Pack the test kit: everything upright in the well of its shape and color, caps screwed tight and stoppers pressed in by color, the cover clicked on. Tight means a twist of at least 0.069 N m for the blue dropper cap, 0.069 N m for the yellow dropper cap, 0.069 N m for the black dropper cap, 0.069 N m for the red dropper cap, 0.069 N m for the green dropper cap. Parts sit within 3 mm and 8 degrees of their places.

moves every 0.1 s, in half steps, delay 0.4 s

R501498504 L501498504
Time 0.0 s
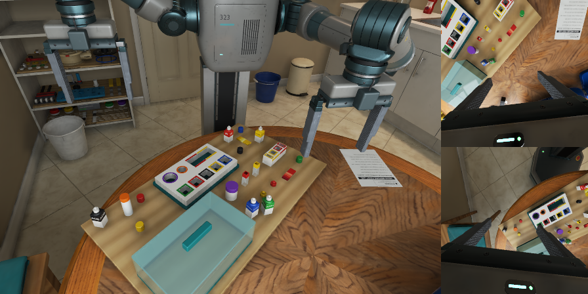C538 R434576397500600500598500518128e386492465 L572591369500600500598500518128e619554434

hold
R499496503
R493494503500502500500
R486492503498504501500
R478492504497508499500
R472490506497510499500
R464490507497512497500e484506519
R459488509499514496500
R453488512499514496500
R447488514499516496500
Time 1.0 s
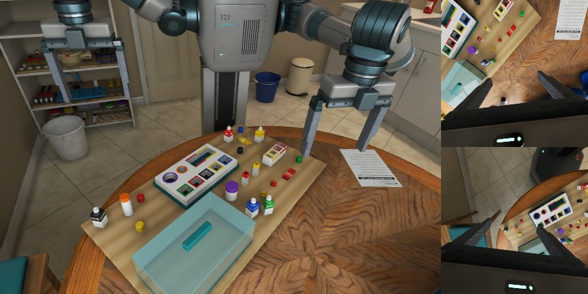C538 R432576397500600500599500517128e385492467 L572591369500600500598500518128e619554434

R442488516499518496500e473518536
R438490517498520494500e470520539
R434492519498522494500e469522542
R433496521499522492500e465530543
R432500524499524492500e465534543
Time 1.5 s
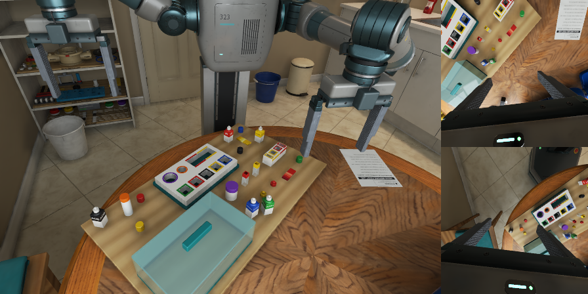C538 R424574398503600498600497508128e380495472 L572591369500600500598500518128e619554434

R433506526500524489500e463542544
R435510527500524489500
R438514528501524487500
R443520530503522486500
R449526528505522485500
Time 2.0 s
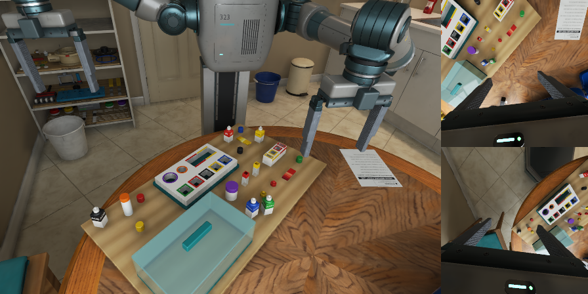C538 R412573401507600496600492494128e373500482 L572591369500600500598500518128e619554434

R455532528504520483500
R462538525506520483500e469574520
R470544522506518483500e470580518
R479548519508516482500e473586508
R489550515508512482500e478588498
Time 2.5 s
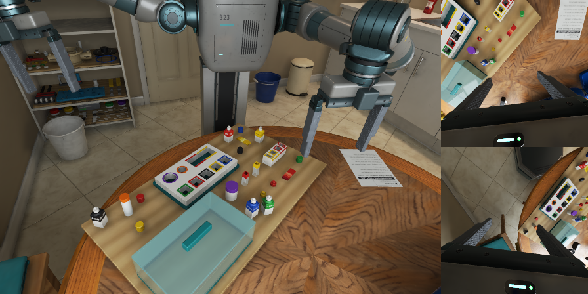C538 R400577405516599495596483479128e365511491 L572591369500600500598500518128e619554434

R500552511509510479500e481592490
R508552505510508481500e485592484
R520552501510506481500e490592474
R529552497513502482500e495594464
R538550494513500482500e498590456
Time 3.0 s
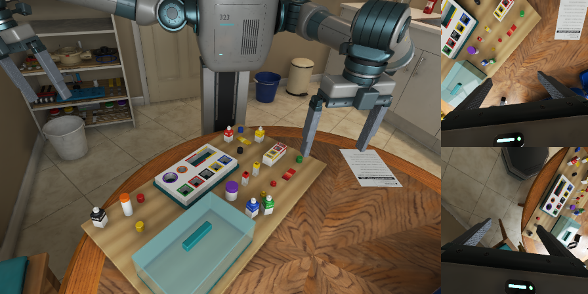C538 R393585409528596497590473467128e359526495 L572591369500600500598500518128e619554434

R547548493513496484500e505586445
R553542488514494486500e509584441
R559536486515492488500
R564530482513490489500
R565524479512488491500e523562425
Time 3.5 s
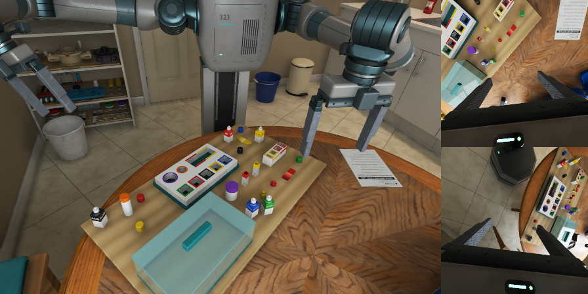C538 R396595409540592502585464461128e357541491 L572591369500600500598500518128e619554434

R566518477512488493500e526538424
R568510476511486496500e531522418
R571504473510484498500e535514412
R570500471510484503500e537510413
R563496468507484506500e540506414
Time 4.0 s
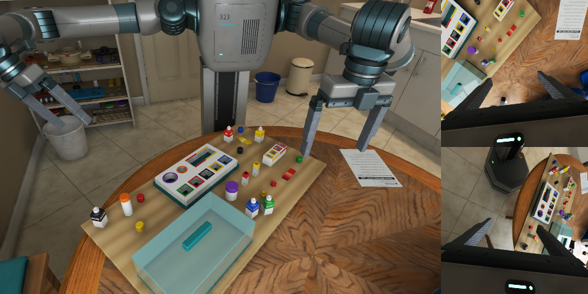C538 R407603405547587512583460462128e360556480 L572591369500600500598500518128e619554434

R553494460504486509500e541500418
R545494451499488513500e545498416
R538494436493490520500e548492418
R531494424488490524500e551486416
R523492414483492528500e554482417
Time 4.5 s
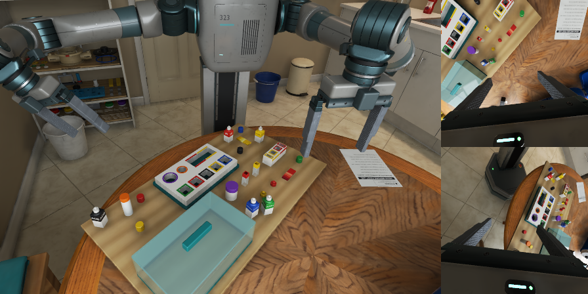C538 R419604400546586523587462467128e365559466 L572591369500600500598500518128e619555434

R517486410482494531500e554478424
R512480410480494531500e554472428
R509476413480496531500e555470432
R507472418479496529500e550470440
R507468424478498528500e546472448
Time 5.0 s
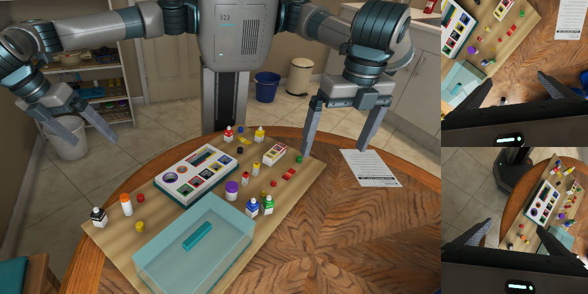C538 R426604388534591523593472475128e374557451 L572591369500600500598500518128e619555434

R507468433480498525500e541470456 Le495500498
R506468442483498522500
R505468451486498518500
R502470461487498516500
R503476469490498512500
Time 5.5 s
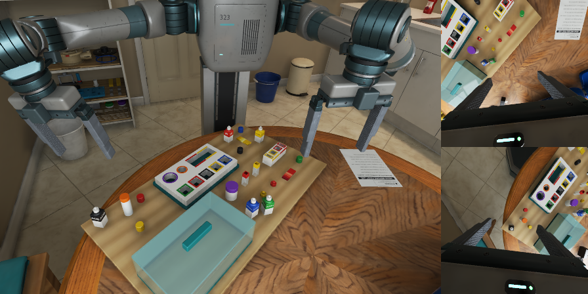C538 R428600371515598512597488481128e383552439 L572591369500600500598500518128e619554434

R502480478491500510500
hold
R502492495
hold
hold
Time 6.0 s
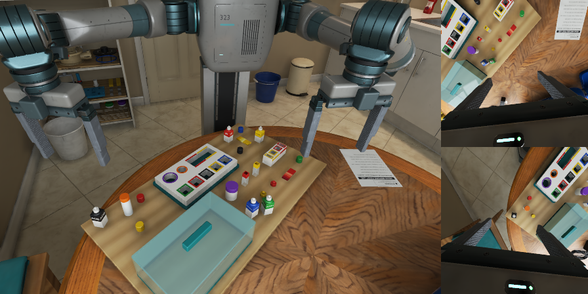C538 R428595361503600502598498482128e389547434 L572591369500600500598500518128e619554434

hold
hold
hold
R504494505
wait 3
R501496504
hold
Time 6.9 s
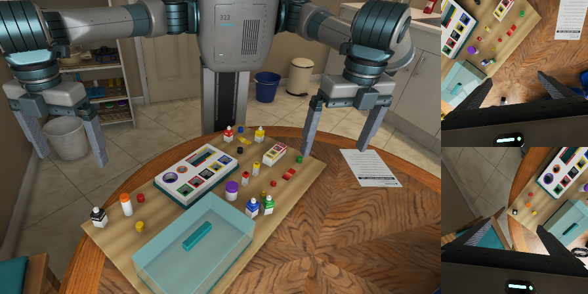C538 R428593359500600500598500482128e390547433 L572591369500600500598500518128e619554434

hold
L498508518500506500460e510500505
L495522536500514500460e528504513
L488544569498526501460e556500523
L481564597500536500462e576494535
Re505494496 L477578618501544502500e579488538
L474588632503546501500e573504539
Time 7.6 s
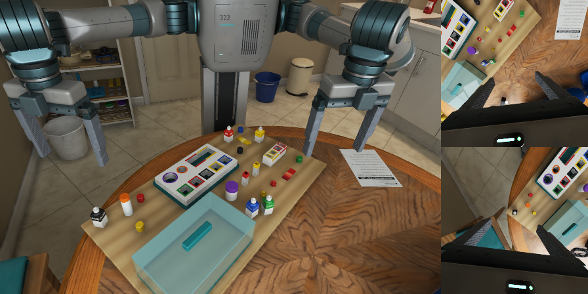C538 R429593360500600500598500482128e390546433 L572591370500600500599500517099e619554434

L473590637503548501500
L472592639503550501500
L473592637503550501500
L473592637503550501500
L473590637503550501500
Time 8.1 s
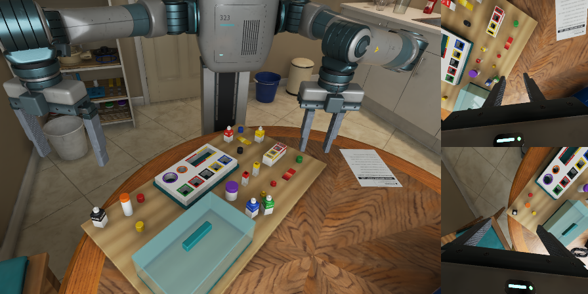C538 R429593360500600500598500482128e390546433 L568604388501600499600499492050e632553440

L470590636503550501500
L472590633503550501500
L473590626503548501500
L479580602503540501500
L486566574501530502500
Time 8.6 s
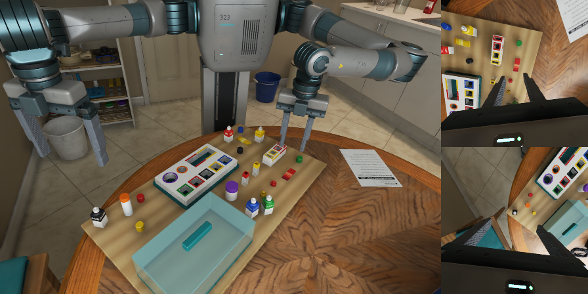C538 R429593360500600500598500482128e390546433 L562622413501600499592499461050e640563445

L493542543
hold
L499508509
hold
hold
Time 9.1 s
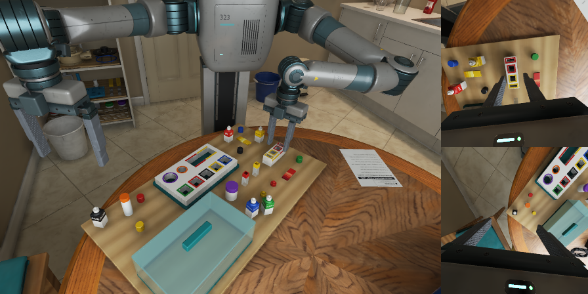C538 R429593360500600500598500482128e390546433 L558637433500600500578500437050e641575448

hold
hold
hold
L501498504
L501496504e499492498
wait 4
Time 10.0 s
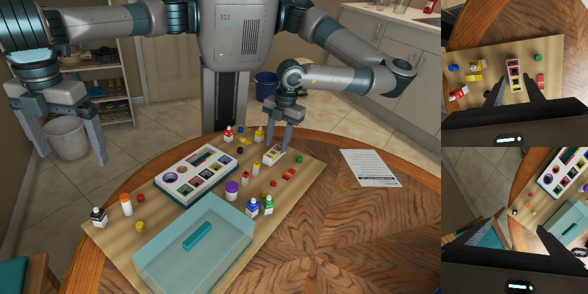C538 R429593360500600500598500482128e390546433 L557639435500600500577500436050e641577449

L504510500
L504520500
L504528500
L503530501
L503522501
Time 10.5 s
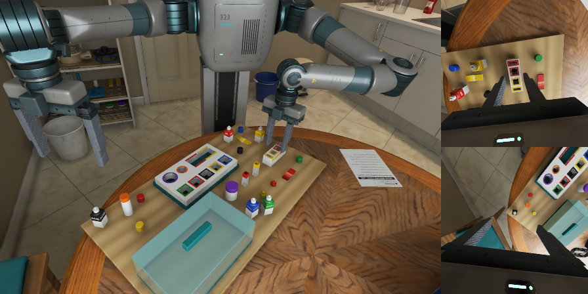C538 R429593360500600500598500482128e390545433 L557639435500600500577500436050e641576449

hold
hold
hold
L501500502500500500460
L501500502500500500460
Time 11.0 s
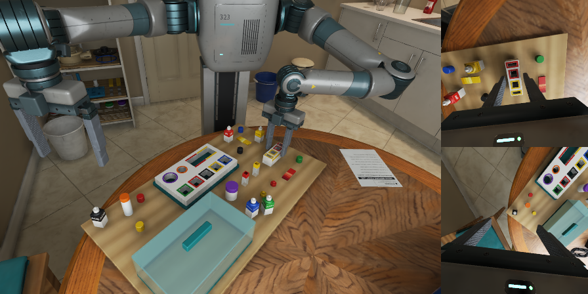C538 R429593360500600500598500482128e390545433 L558644434500600500577500436050e641579450

L501498502500500500460
L501498502500500500490
L501498502500500500490
L501498502500500500490
hold
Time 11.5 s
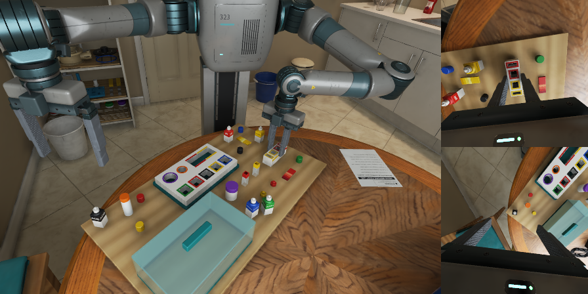C538 R429593360500600500598500482128e390545433 L558644434500600500577500436035e641579450

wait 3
L501480502500502500500
L496460501500506500500
L485444499500532500500
L471440496500560500500
L454450496500584500500
L440462493500598500500
L431474492500602500500
L425484490500604500500
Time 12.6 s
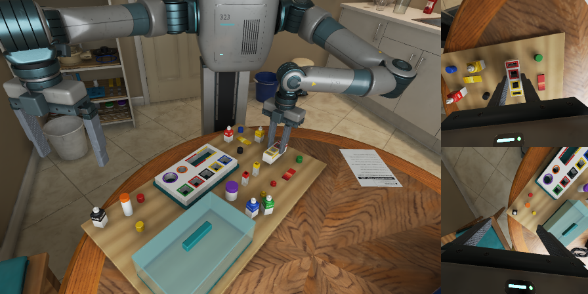C538 R429593360500600500598500482128e390545433 L557640434500600500574500433035e641577449

L424490491498606501500
L423494489498606501500
L422496491498606501500
L422496491498606501500
L422496491500606500500
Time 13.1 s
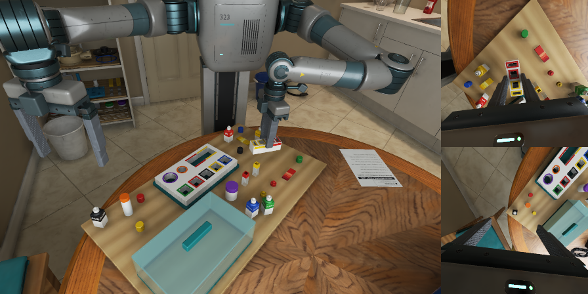C538 R429593360500600500598500482128e390545433 L546633433500600501523500403035e630571441

L421496490500606500500
L421496490500606500500
L421496490498606501500
L422496491499606503500
L422496491499606503500
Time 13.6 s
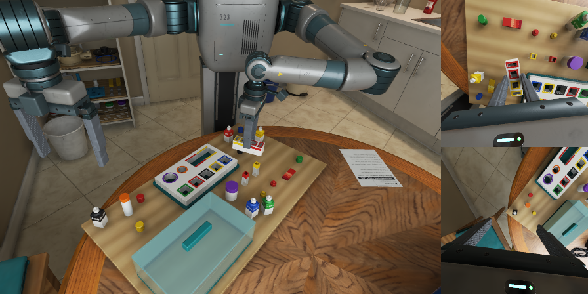C538 R429593360500600500598500482128e390545433 L531633430500600500455500411035e616568434

L422496491499606503500
L421496490498606501500
L421496490500606500500
L421498490500606500500
L424500491500604500500e422484493
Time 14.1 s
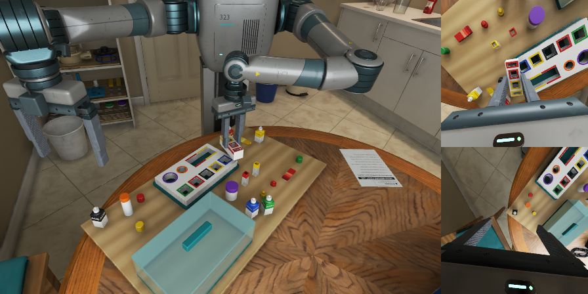C538 R429593360500600500598500482128e390545433 L516633428500600500408500460035e601565429

L426504492499600503500
L441510492499582503500
L458514497499560503500
L476514499498536501500
hold
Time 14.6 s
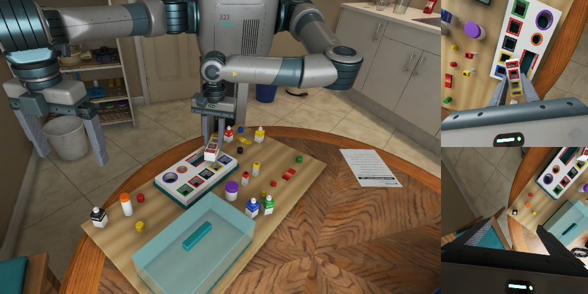C538 R429593360500600500598500482128e390545433 L501633426501600500404501528035e586563427

hold
hold
hold
hold
L501498502
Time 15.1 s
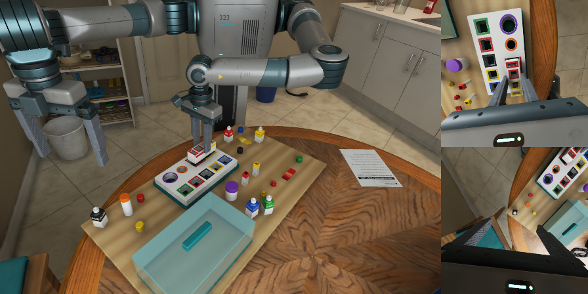C538 R429593360500600500598500482128e390545433 L493635424500600500422500563035e578562427

L500500500502500499500
L500506500
L501512502
L501518502
L501520502
L501522502
L501522502
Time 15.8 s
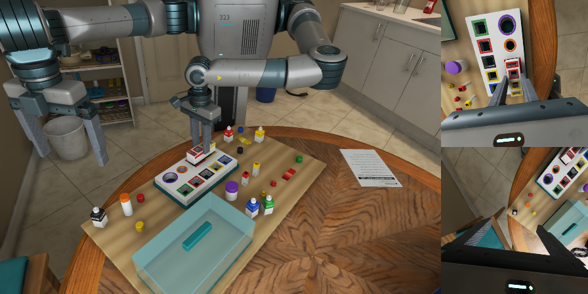C538 R429593360500600500598500482128e390545433 L492636424500600500423500564035e577563427

L501522504
L501518504
L503512501
L503506501
hold
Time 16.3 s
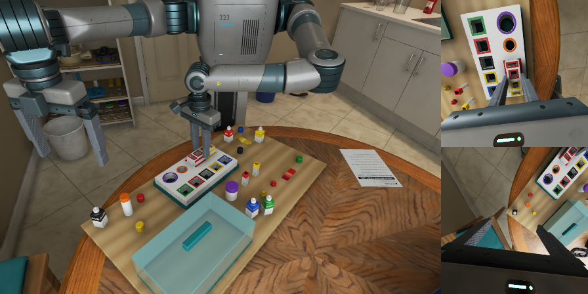C538 R429593360500600500598500482128e390545433 L492640424501600501423500564035e577565427

hold
hold
L501498502500500500514
L501498502500500500510
hold
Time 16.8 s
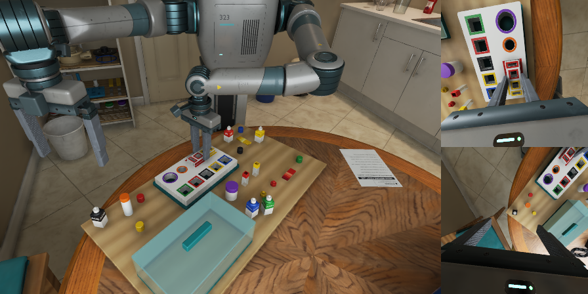C538 R429593360500600500598500482128e390545433 L492642424500600500423500564035e577567427

L501498504
L501488504
L503470503
L525448497503500497500
L562434489512500491500
L604438481518502485490
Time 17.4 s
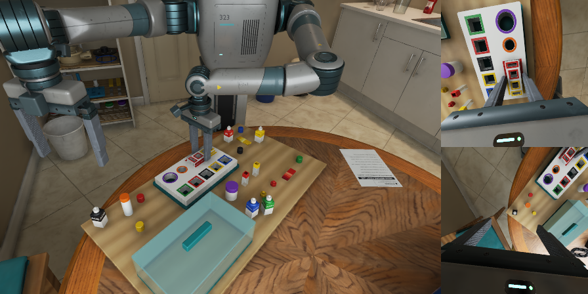C538 R429593360500600500598500482128e390545433 L492642424500600500423500564045e577567427

L639458477524502480500
L661478473526502477500
L669492472527502477500e588486507
L673498470527502477500
L673500470527502477500
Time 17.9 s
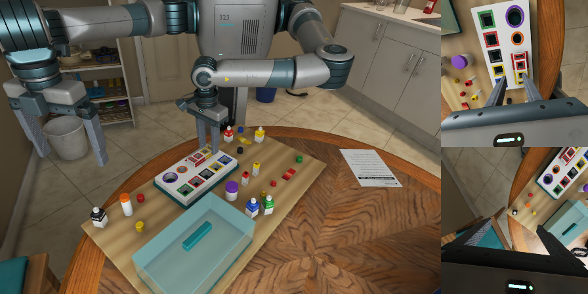C538 R429593360500600500598500482128e390545433 L501633422505600506423500564035e581562427

L675500471529502476500e571474511
L675502471527502475500e560470511
Re507502495 L667514472527502475500e547478512
L655536475525502475500e533508509
L623556479523500481500e515530505
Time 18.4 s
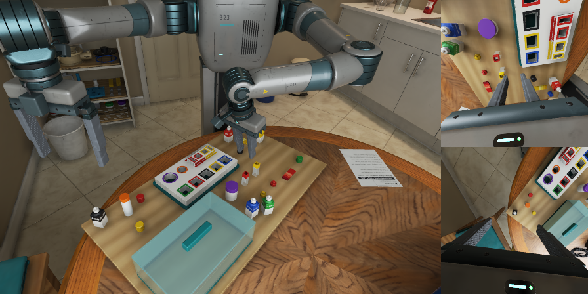C538 R429593360500600500598500482128e390546433 L533632416519595523424500565035e599559428

L580564486514500486500
L541554495
L517536500
hold
hold
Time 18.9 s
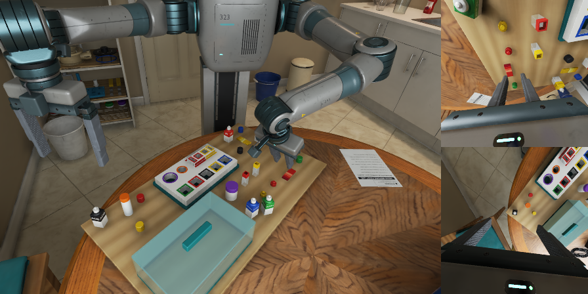C538 R429593360500600500598500482128e390546433 L562638411533586539425499566035e609557430

L501500502
hold
hold
L501508502
L501516502
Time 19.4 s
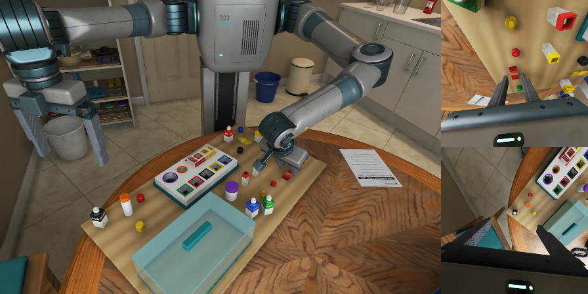C538 R429593360500600500598500482128e390546433 L565644411535585540425500566035e609562431

L501526502
L503528501
L501522502
hold
hold
hold
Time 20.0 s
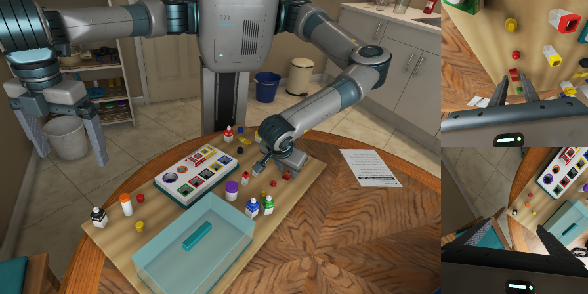C538 R429593360500600500598500482128e390546433 L565646410535585540425500566035e608563431

L503498501500500500476
hold
hold
hold
hold
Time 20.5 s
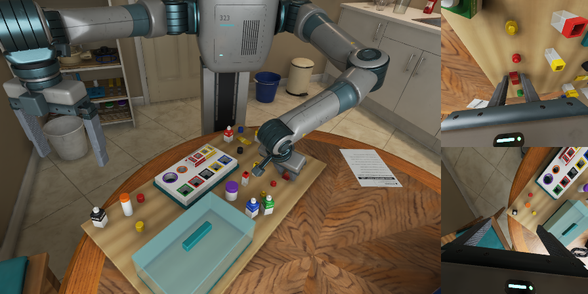C538 R429593360500600500598500482128e390546433 L565649410535585540425500566033e608565431

hold
L501478502
L499452503499500503500
L491412504492500507500
L474382506481500518500e543422507
L433386509462498534500
L385408514444498549500
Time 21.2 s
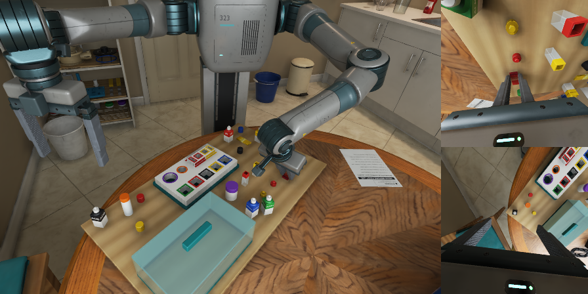C538 R429593360500600500598500482128e390546433 L565648410535585540425500566021e608565431

L346444518431498561500
L319468520425498567500
L307482521421498573500
L302488520421500573500
L309490522423500572500e484568498
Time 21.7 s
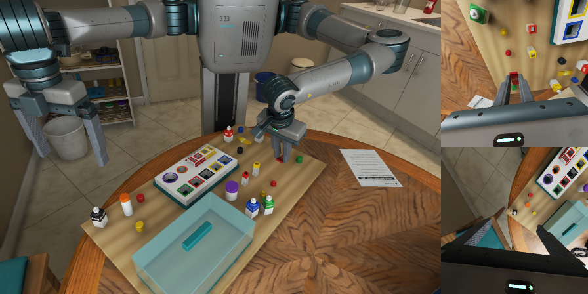C538 R429593360500600500598500482128e390546433 L554630411520596521425501566021e616552433

L318490523428502568500
L327492523431502565500
L333494523434502562500
L345498521437502558500
L376504517448500548500
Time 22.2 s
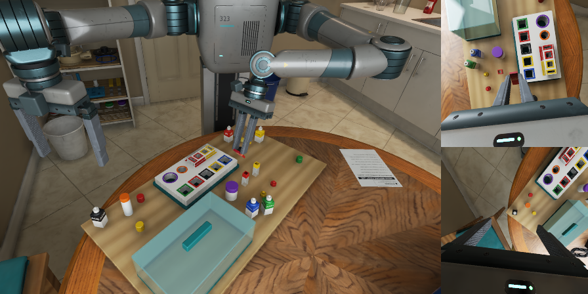C538 R429593360500600500598500482128e390546433 L520627413478593470423502564021e620557434

L413512514462500536500
L450510510476500522500
L477508507
hold
hold
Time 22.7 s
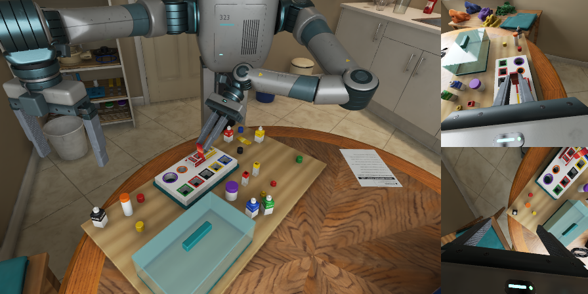C538 R429593360500600500598500482128e390546433 L491627416449561439423500564021e608581434

hold
hold
L501500504
L501502504
L501506504499498498500
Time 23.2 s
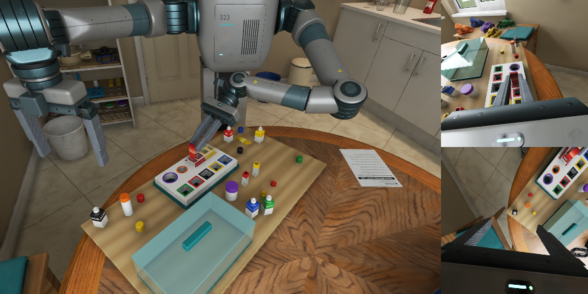C538 R429593360500600500598500482128e390546433 L487629417445553435423500564021e605591437

L501508504
L501512502
L501512502
L501510502
hold
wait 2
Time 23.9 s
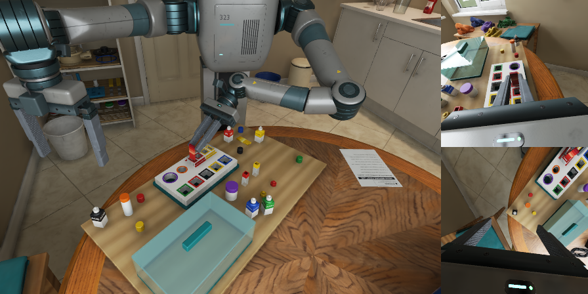C538 R429593360500600500598500482128e390546433 L487630417446553435423501564021e604592437

hold
L501506502
L501514502
L503522501
L503524503
L503522503
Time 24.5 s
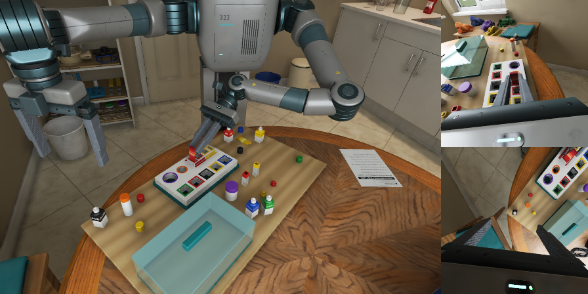C538 R429593360500600500598500482128e390546433 L486632417446553435423501564021e604593437

L501518504
L501512502
hold
hold
hold
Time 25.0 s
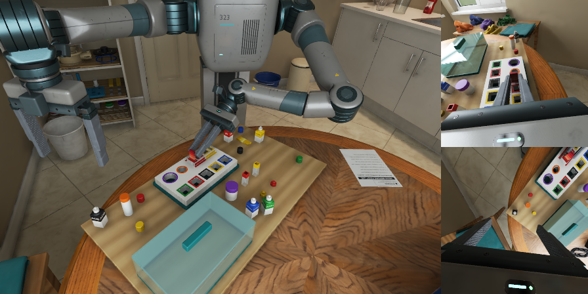C538 R429593360500600500598500482128e390546433 L487636417446553434423501564021e604595439

L503500501500500500514
L503500501500500500511
hold
hold
L502494506500500500508
L510486515507500495500
